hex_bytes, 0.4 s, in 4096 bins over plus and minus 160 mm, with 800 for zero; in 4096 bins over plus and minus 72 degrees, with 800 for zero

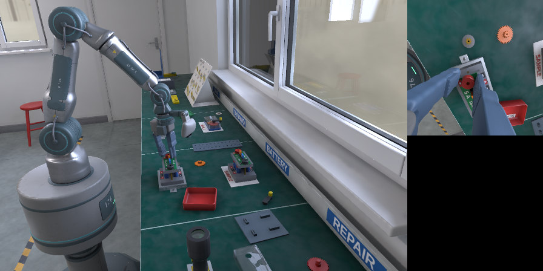R -154 535 1083, 9 100 -4, 90 -9 -43, 31. Base. Camera 629, -2 39 92, 100 5 0

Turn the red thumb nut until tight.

8587C97FA80685A424A82800800800
